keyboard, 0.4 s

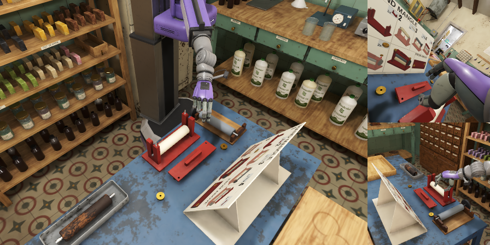R 99 690 701, -3 92 -39, -8 -39 -92, 50, tips 15 15 122, 23 80 123, 6 80 123, -9 32 79, -18 32 70. Base. Camera 852, 1 72 69, 100 -2 0

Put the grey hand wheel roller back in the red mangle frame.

> d69 f24 w45 k1 e19 j1 x1
